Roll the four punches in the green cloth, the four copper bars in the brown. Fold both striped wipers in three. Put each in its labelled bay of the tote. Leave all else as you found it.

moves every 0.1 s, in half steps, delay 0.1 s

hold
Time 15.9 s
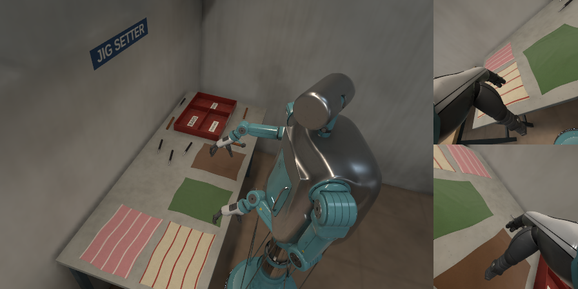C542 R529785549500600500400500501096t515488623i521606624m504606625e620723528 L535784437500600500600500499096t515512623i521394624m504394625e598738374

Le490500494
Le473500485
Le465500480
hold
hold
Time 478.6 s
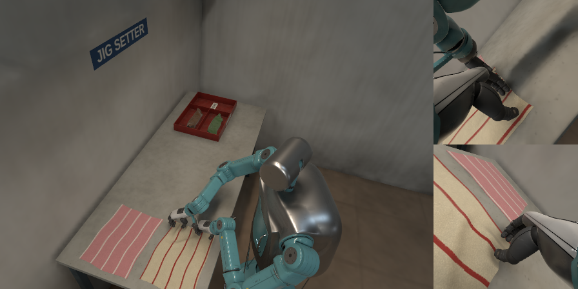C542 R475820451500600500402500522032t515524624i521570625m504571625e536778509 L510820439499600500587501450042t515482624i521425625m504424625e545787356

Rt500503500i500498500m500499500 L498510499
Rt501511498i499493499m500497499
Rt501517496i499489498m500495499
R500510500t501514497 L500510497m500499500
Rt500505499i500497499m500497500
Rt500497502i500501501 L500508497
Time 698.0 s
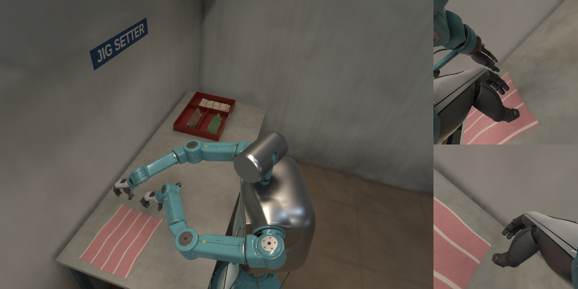C542 R403799477497600502407497536049t515515624i521579626m504579625e491740505 L443799462497600501594503467050t515485625i521421625m504421625e494747385

R503546484498502499500 L499546486500496497500
R502546489 L498546487
R501548490500500497500 L501548490500500497500
R501548493 L501548493
R502546494498500499500 L501546496498500499500e508514507
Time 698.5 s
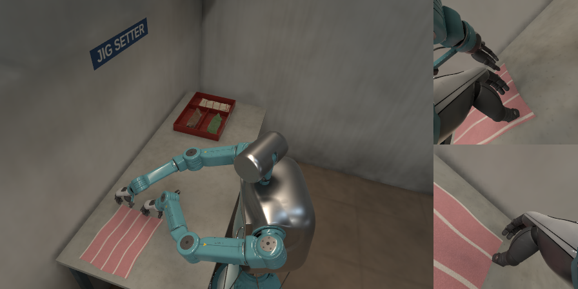C542 R404811474499600501407499537048t515515625i521578626m504578625e491746498 L443811459499600500595501469049t515485625i521422625m504421625e496752384

R500534497 L501534498
R500522497 L500520500
R500510500500500500500 L498510499
L500504500
hold
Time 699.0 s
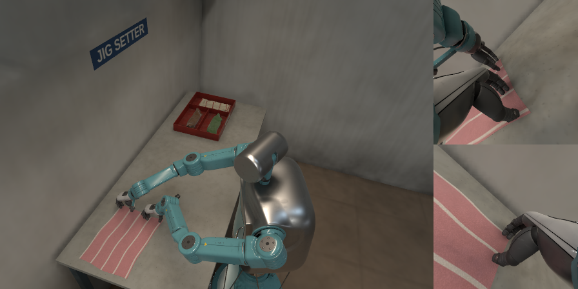C542 R404818473500600500407500537048t515515625i521578626m504578625e492750493 L443818459500600500595500470049t515485625i521422625m504421625e497755386

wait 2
R500502500 L498502499
R500506500 L498508499
R498510499498500499500 L497512500
R498512499 L499514502
R500512500 L500512500
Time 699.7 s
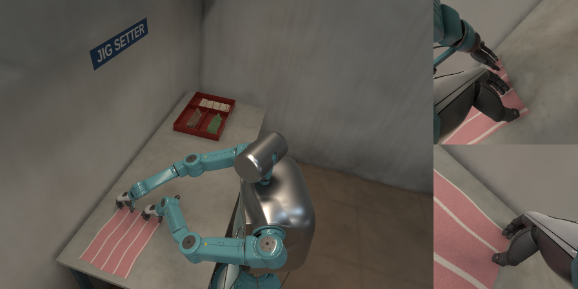C542 R404819473500600500407500537048t515515625i521578626m504578625e492750492 L442819459500600500595500469049t515485625i521422625m504421625e498756386

R502512501 L501512498500500497500t500499500
hold
R502510501501500498500t501501499 L500510500m500501500
R502508501
Ri500501499 L501508498t500499500
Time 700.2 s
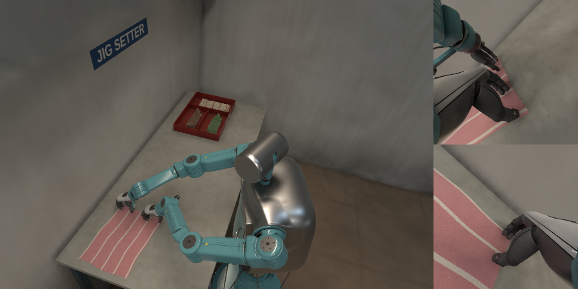C542 R404820473500600500407500537048t515515624i521578626m504578625e492750490 L442820459500600500595500469049t515485624i521422625m504422625e498756387

hold
Li501499500
Lt500498500
hold
Ri500499501
Rt500503501i500498501m500498501 Lt500497500i500502500m500503500
R503508500t500507500i500496500m500498500 L500508500t501489498i500507499
R506508500t501521497i499488498m500493499 L497508500t502477495i499515497m500508498
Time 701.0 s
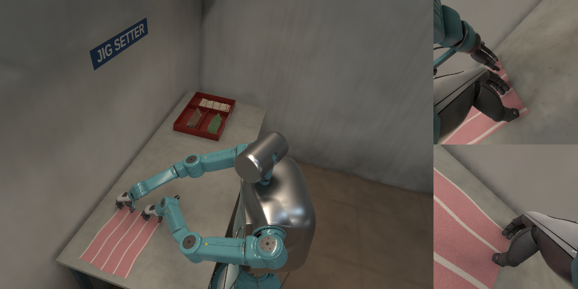C542 R404820473500600500407500537048t515515624i521578626m504578625e492750490 L442820459500600500595500469048t515484625i521422625m504422625e498756387

R507508498t503534491i499479495m500489497 L496508502t503466490i499523495m500513497
R506508500t504537488i499478494m500487497 L496508502t503470489i499521494m500515496
R504506501t503527489i500483495m500488497 L496506502t502481493i500514496m500513498
R507504498t501509497i500492498m500492499 L494504500t498521508i501489505m500496504
R508504499t500504500i500494500m500497501 L496502502i501488505m500495504
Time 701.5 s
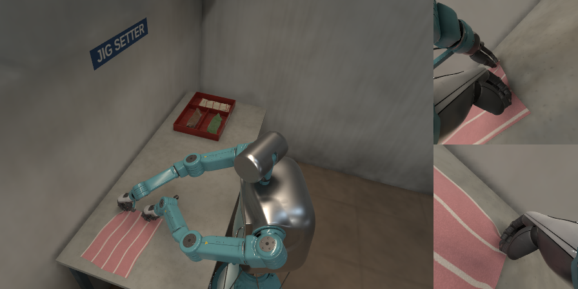C542 R405820472500600500407500537000t517545618i520559622m504562622e492751492 L441820459501600500595500469000t517452617i521443621m504437622e498756388

R507506498t499501501i500496500 L494504500t498518506i500491504m500496503
R506508500t499498502i500497501 L494508500i500494502
Rt499498501i500498500m500499501 L494510500t499501501i500497501m500501501
R504508501t499496502i500500501m500500502 L494510500i500497501m500501501
R506508500t499492503i500503501m500503502 Lm500501501
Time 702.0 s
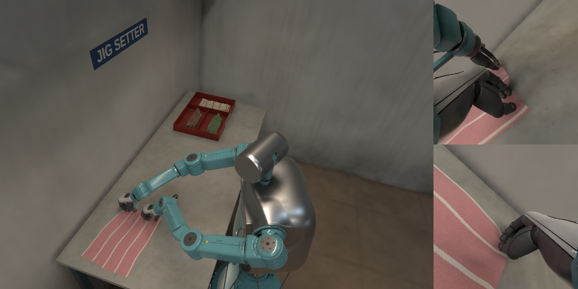C542 R406820472500600500407500537003t516541621i521559624m504560624e492751494 L440820460500600500595500469020t515471624i521438625m504435625e498755389

Rt499489503i500505502m500504501 Lt500499500i500497501
Ri501505501m500504501 L497512497
Rt500492501i501505501m500504501 Li501497501
Rt500493501i501505501 Li501496501
Rt500493501i500505501
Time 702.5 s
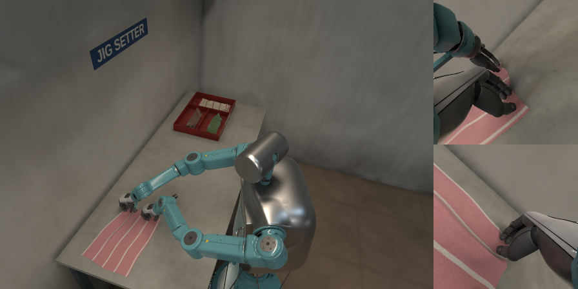C542 R407820472500600500407500537016t515532624i521562625m504564625e492751495 L440820460500600500595500469019t515471624i521437625m504437625e499755390

Rm500502501
Rt500495501i500505501 Li500495501
Rt500495501 Lm500498501
Rt500499500i500502500m500501500
Rt500507498i500496499m500498499 Lt500499500i500497501m500500501
R500510500502500501500t501515496i500491498m500495499 L498512499500500503500i500499501
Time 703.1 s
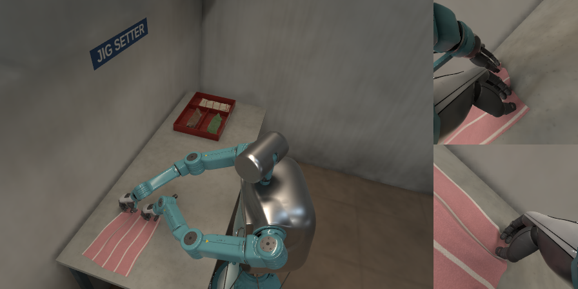C542 R407820472500600500407500537019t515530624i521564625m504564625e492751495 L440820460500600500595500469019t515470624i521437625m504437625e499755390

R500510500502500504500t502521493i499487496m500493498 L498512499500500506500t500497500i500501501m500502500
R503508500502500504500 L497512497502498504500t501494499i500502500
R503508500502500504500t501511496i499492497m500496499 L497512497502498504500t501485496i500508497m500505498
R503508500i500491497 L496512499t502478492i499513495m500508497
Rt502510496m500497499 Lt502481492i499512495
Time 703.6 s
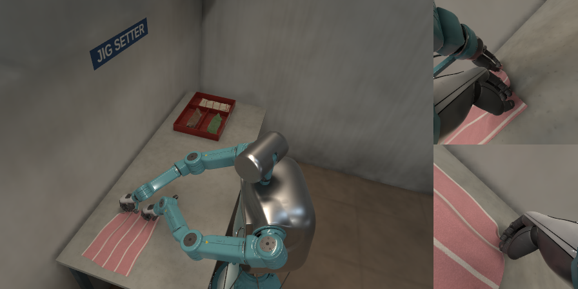C542 R407820472496600501407496537000t516543620i520557623m504558623e493752497 L439820460496600501595504470005t515461622i521442624m504441624e499756389

Rt502511496i500490497m500496499 L497508500t502486495
Li500509497m500504499
Ri499489497m500496499
Rt501512495i499489496 Lt502486494i500511496m500505498
R503510500i500488496m501496499 L498508499t502485494
Rt502513495m501496499
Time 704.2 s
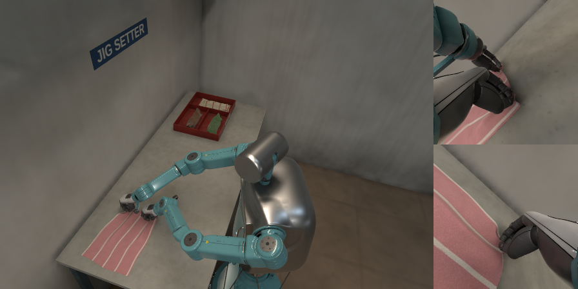C542 R407820472496600501407496537000t516543621i520557624m504557623e493752497 L439820460496600502595504470000t516458622i521444624m504444624e499756389

Li499511496
Rt501514495m500495498 Lm501505498
Ri498488495 Li499512496
Rt501514494
Rt501514494i499487495 Lt502484493m500505498
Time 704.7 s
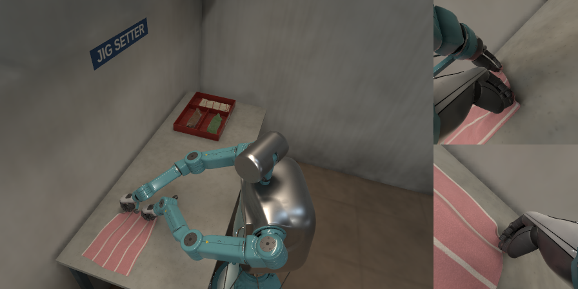C542 R408820472496600502407495537000t516543621i521557624m504557624e493752498 L439820460496600502595504470000t516458622i520444624m505444624e499756389

Rm500495498 Lm500506498
Li500512495
R500508500 L498506499
R500504500 L498502499t502483493
R500494500 L498492499499500502500
R500484500 L500482497499502502500
R498476499t501515494m501496498 L500474497500502503500i498513495
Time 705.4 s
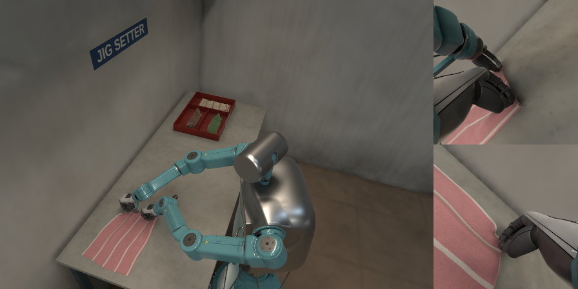C542 R408819472496600502407496537000t517543622i522557624m504555623e493751498 L438819460495600501595505470000t516458622i522444624m505446624e498756389

R498472499 L501472496500502503500m500505498
R498472499i498487495m500498500 L500472494500502503500t502483493
R498472496i498486495 L501472496502502504500
R497472495m500498500 L500474494502502504500
R495474493500498500500t502515493i500485494m500498499 L501474493502504504500t502482492
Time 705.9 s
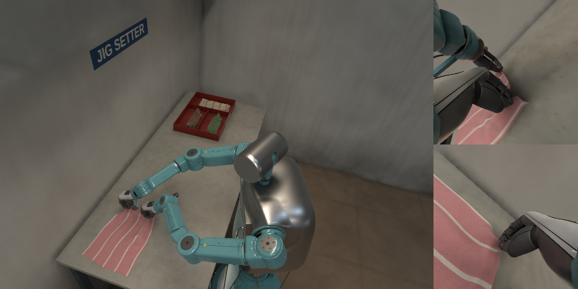C542 R407812471496600502407496537000t516544622i520557625m504551623e492748500 L438812459492600502594508468000t515457623i520444625m504447624e496754384

R495476493t502516493m500498499 L499474492503504505500i500514494e490486475
R498476493502498501500 L499474492502504507500
R498480493 L501482493502504504500
R498488496 L501490496
R498494499 L498494499502502501500
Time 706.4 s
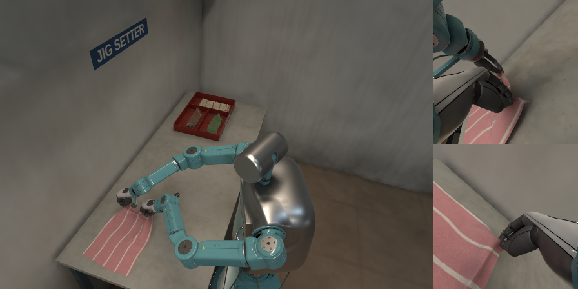C542 R406806469496600502407495536000t514547621i523556625m504550622e491746501 L438806457488599504593513465000t515457623i520444625m504447624e494751379

hold
L500500500
Rm500498499
hold
Ri498490496
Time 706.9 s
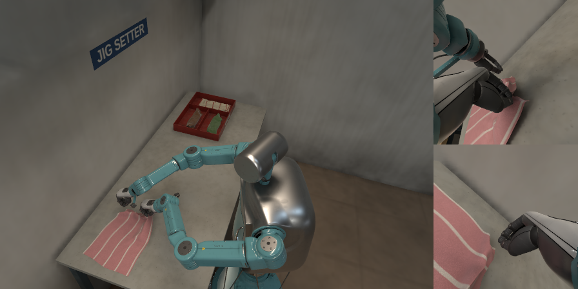C542 R406805469496600502407495536000t514549620i522552623m504551623e491745500 L438805457487599505592513464000t515457623i520444625m504447624e494751378

Rt501490505i499503502m500502503
Rt501493505i499500502m500500503
Rt501495504i499497501m500498502
Rt501500500i499497499m501499500 L502502501
R502502501t502510496i499492497m501496498
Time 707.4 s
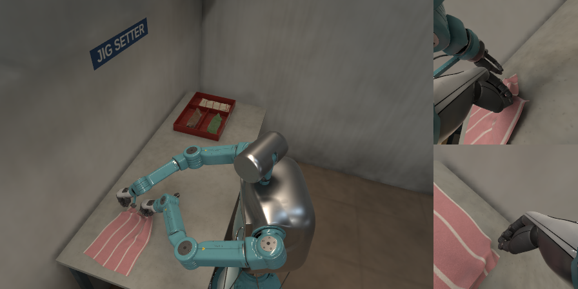C542 R406805469496600502407495536000t514543625i521553626m504551626e491745500 L438805457487599505593513464000t515457623i520444625m504447624e494751378

R503504503t501508497i499494497m500498498 L505506504500500503500
R506504502t501503499i500497499m500499499 L506510505502498504500
R506504502t501493500i500504499m500506500 L508512507502500504500
R506504502498502499500t501491501i500506500m500507501 L509512505502500504500
R505506504i500505500 L509512505502500504500
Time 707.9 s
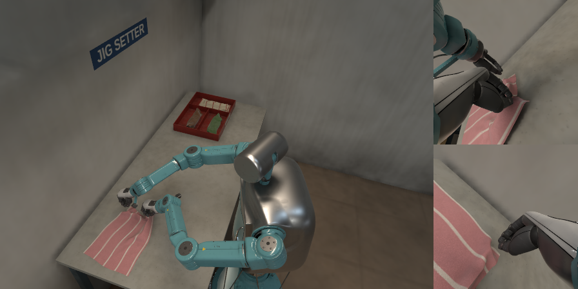C542 R407806470496600502407495536000t515541624i521554625m504554625e492746502 L439807458485599506592516465000t515457623i520444625m504447624e495753378

R505506504t500493501i500506501m500505501 L507512504502498504500
R507506504t500495500i500505500m500505500 L506512505502500504500
R507504504t500495500i500505500m500505500 L508512507502500504500
R505506504498500499500m500504500e501496508 L509512505502500504500
R505506504t500496500i500504500m500504500 L509512505502500504500
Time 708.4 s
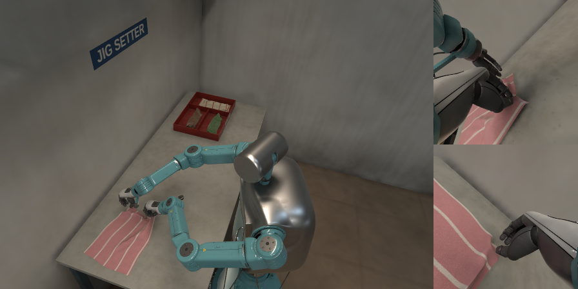C542 R409808471496600502407496537016t515531625i521563625m504562626e492747504 L441810459481598507592520466000t515457623i520444625m504447624e496755378

R505504504t500496500i500504500m500504500 L507512504
R505506504t500494500i500505500m500505500 L509512505500500503500
R505506504t500496500 L509512505502500504500
R505506504498500499500t500496500i500504500m500504500 L509512505502500504500
R505506504t500496500i500504500m500504500 L509512505502500504500
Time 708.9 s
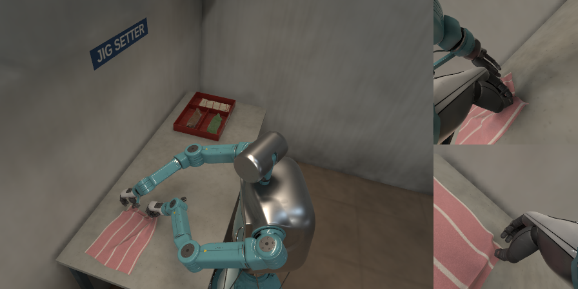C542 R410809472497600501407497537029t515525625i521569625m504568626e492747505 L443813461478597508591524466000t515457623i520444625m504447624e497758379

R503506505500500497500t500496500i500505500m500505500 L509512505
R503506505t500496500 L507510504500500503500
Rt500492500i500508500m500508500 L503506503
R502502501t500492500 L503504503
hold
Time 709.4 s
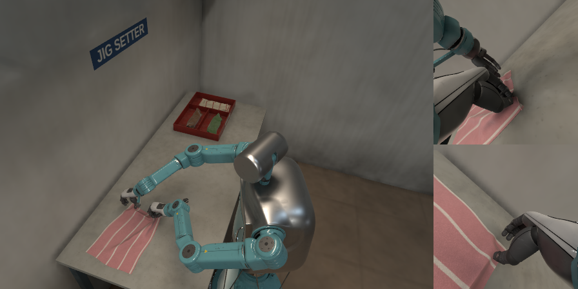C542 R411810473498600501407498537045t515518625i521577625m504577626e493747506 L445815462476597509590526466000t515457623i520444625m504447624e499761379

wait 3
Rt501501500i500499500
R503502500500502500500t501499500i500501500m500501500
R506502500500504500500t500498500i500502500m500502500
R508504499498506499500t500497500i500503500m500503500 L501500498502502501500
R511506499498510499500 L500500497
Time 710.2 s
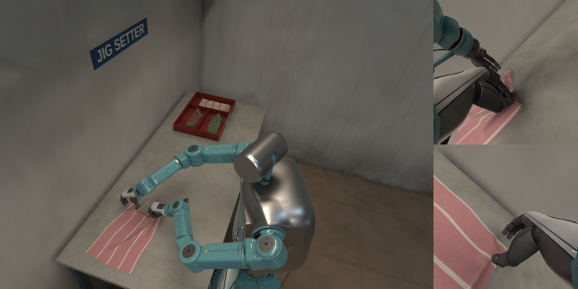C542 R411811473498600500407498538052t515513625i521580625m504580626e493747506 L445816462476597509590526466000t515457623i520444625m504447624e499761380

R513510501500512497500t500497500i500503500m500503500
R514512499501510498500 L500500497502502501500
R513512501500510500500t500496500i500504500m500504500 L503502497500502503500
R511512499500510500500 L503502497500502503500
R508514499500510500500
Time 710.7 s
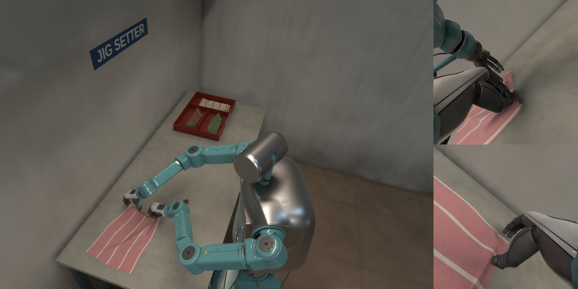C542 R415813473499600500411499546061t515509625i521585625m504585626e493749506 L445816461474596510589528465000t515457623i520444625m504447624e499761378

R507516501500508500500 L500500497502502501500
R506518500500506500500
R506516500498504499500 L501502498502502501500
R503512500
R500508500500502500500
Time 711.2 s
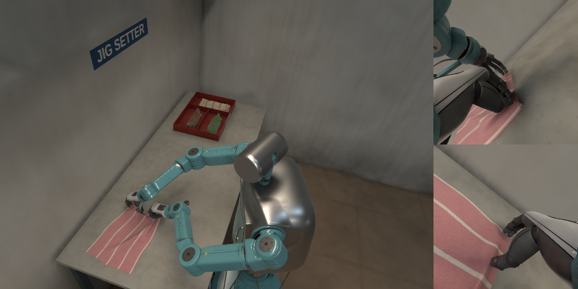C542 R417817472500600500414500552065t515507625i521587625m504587626e494751505 L445816461473596511589529464000t515457623i520444625m504447624e499762377

hold
hold
hold
hold
R503504500502500501500
R504510498
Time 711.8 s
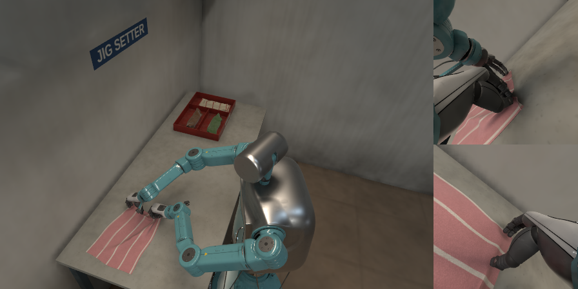C542 R417818472500600500415500553065t515507625i521587625m504587626e494752504 L446816461473596512588529463000t515457623i520444625m504447624e499762376

R504514498503500500500
R504514498
R503512500
Rm500499500
hold
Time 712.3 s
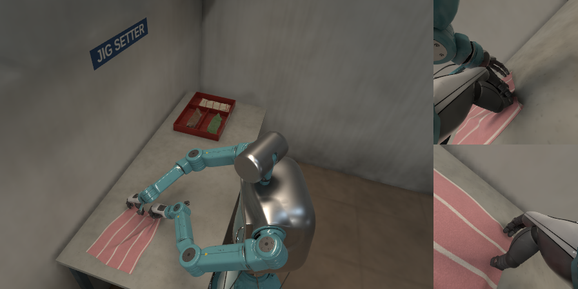C542 R417820472499600501415499553065t515507624i521587625m504587625e494753503 L446816461473596512588529463000t515457623i520444625m504447624e499762376

R503510500
R503508500m501499500
hold
Rt501499500
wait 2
Rt501504500i500497500m500498500
R503508500t501516499i499490500m500495499
R504508498t502529496i499481499m500490499
Rt503539491i499475496m500486498
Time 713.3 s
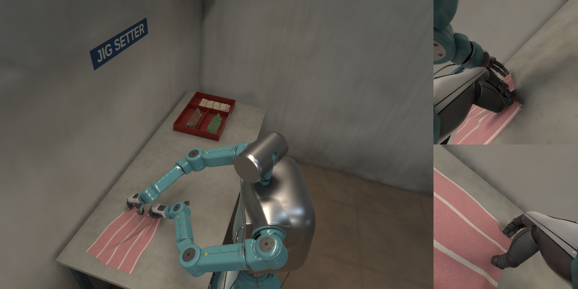C542 R418820472500600501415499552052t515515624i521580625m505583625e494753503 L446816461473596512588529463000t515457623i520444625m504447624e499762376

R502508501t503531491i500479495m500485498 Lm500505497
Rt501516494i500487496m500489498
R503504500502500501500t500499501i500499500m500497500
Rt498485505i500507502m500503502
R503504500t498476507i501513503m499507503
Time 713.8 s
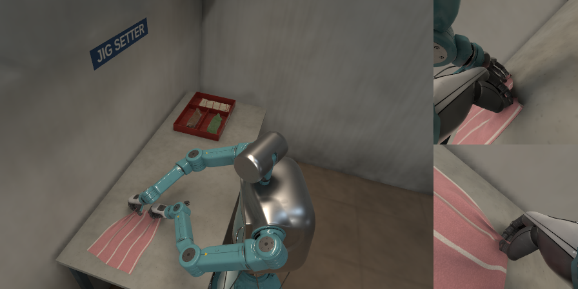C542 R418820472499600502415498552005t517544618i520560622m505567622e494753503 L446816461473596512588529463000t515457622i520444625m504447624e499762376

R503504500i501511503m499504503
Rt499486503i501508502m499503502
R503508500t499494502i500501501m500499501
R503510500500500500500t500502501i500499500
Rt500509499i500495499m500498499
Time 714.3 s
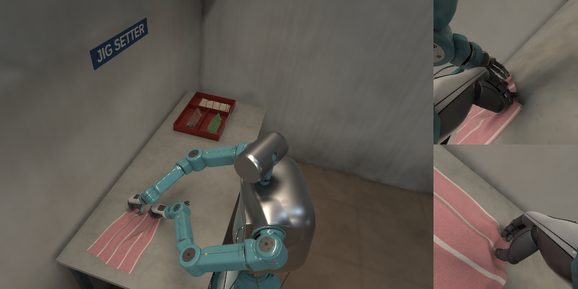C542 R418820471498600502415498553030t515527624i521572625m504571625e494753504 L446816461473596512588529463000t515457622i520444625m504447624e499762376

Rt501515497i499491498m500496498
R502510501t501512497
Rt501504499i500497500m500498500
Rt500497501i500501501
Rt500495502i500503501
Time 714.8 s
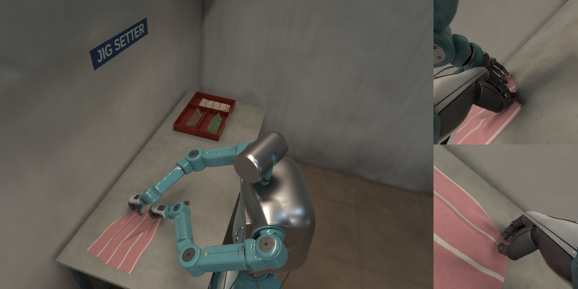C542 R418820471498600502415497552011t516539621i521563624m504567624e494753504 L446816461473596512588529463000t515457622i520444625m504447624e499762376

Rt500495502
R502508501
Rt499495502m500500501
Ri501502501m500501501
Rm500500501
Rt500501500i500498500m500498500
Rt500506498i500494498m500497499
Rt501513495i499489497m500494498
Rt502516494i500489497m501494498
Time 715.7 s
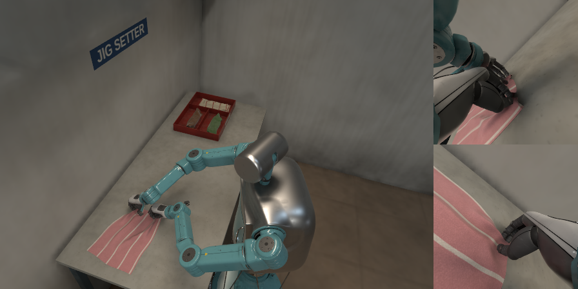C542 R418820471498600502415497552011t516538622i521564624m504565624e495753504 L446816461473596512588529463000t515457622i520444625m504447624e499762376

hold
Ri500493498m500497500
Rt501511496i499492498m500497500
Ri499491497m500496499
Rt501512495m500496499
Ri500490497m500496499
Rt501512495
Ri500489497m500496499
Rt501513495
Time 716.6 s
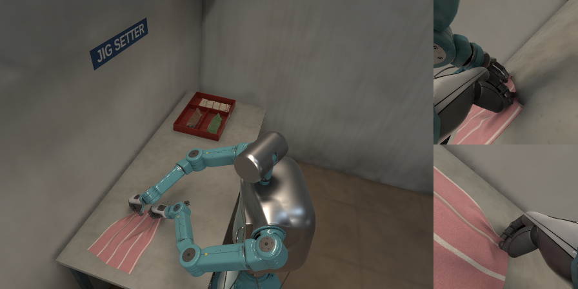C542 R418820472498600502415497553000t517545621i521558624m504558624e495753504 L446816461473596512588529463000t515457622i520444625m504447624e499762376

hold
Rt501514494i499489496m500496498
Rm500495498
Rt501514494i499488496
R500504500 L500500500499502502500
R500496500498498499500 L500498497
R500486497498496499500t501515493 L500494494
R498476496499494502500 L500490494
R497472495500494503500 L501488496
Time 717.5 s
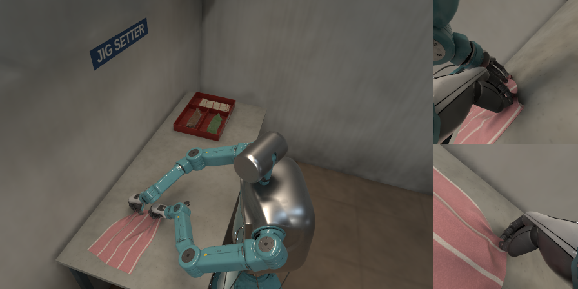C542 R418819471498600502414498551000t516545622i521559625m504557624e495753505 L446815460473595511588530462000t515457622i520444625m504447624e499762376

R495474496502494501500 L500488494
R495474496500494500500 L500484494498500499500
R495474493500496500500 L499480492
R495474493500496500500 L499478492
R495476490500494500500 L498478490500500497500
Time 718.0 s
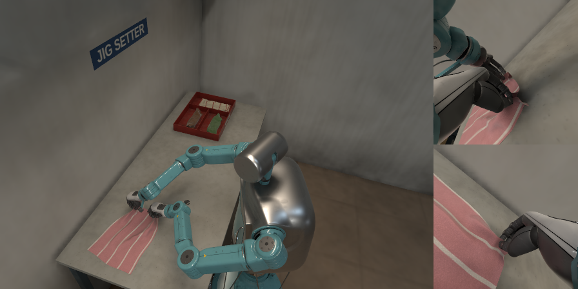C542 R417811470497600502412496547000t516545622i521559625m504557624e494750507 L446811459473596511588529462000t515457622i520444625m504447624e497760373

R495478490 L498476490
R497480492502496501500 L498476493
R497486495 L497484495
R498494499 L498492496
hold
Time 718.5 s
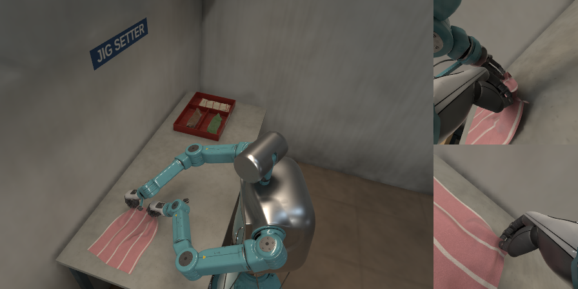C542 R416806468496600502410495544000t516545622i521559625m504557624e493748507 L445806457474596511588528462000t515457622i520444625m504447624e496757371

hold
R500500500
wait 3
R498494496 L498494499
R497486495499498502500 L498486496
R495470490500496503500e494480500 L495472490
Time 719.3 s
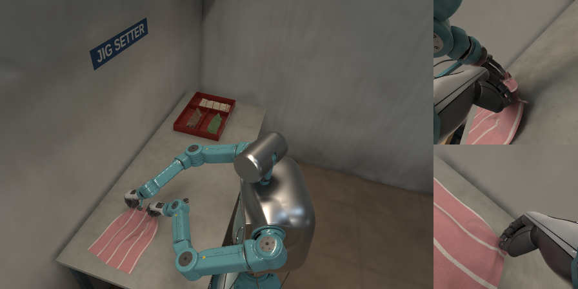C542 R416805467496600502410495543000t516545622i521559625m504557623e493747506 L445805456474596511588528462000t515457622i520444625m504447624e496757370

R492460488 L493460486
R489452485502496501500 L492454485
R489454485500496503500 L492456485
R489452485502496504500 L492454488
R491452486502496504500 L494454489500502500500e489470485
